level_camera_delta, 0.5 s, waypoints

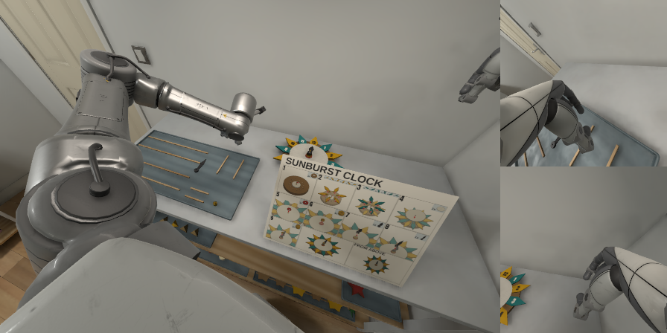R 511 220 421, -11 99 9, 66 0 75, 17, tips 16 28 122, 18 74 124, 7 47 80, -11 44 72. L -73 520 614, 4 100 -1, 65 -3 -76, 16, tips 16 -29 122, 18 -74 124, 7 -47 80, -11 -43 71. Base. Head 35 48. Camera 1484, 0 75 66, 100 0 0

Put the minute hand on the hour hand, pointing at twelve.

R500500500500500500499t500501500i500499500m500501500r500500500 L337562423500500499499t500500500i499501500m500500499r500500500 B500500500 E500500
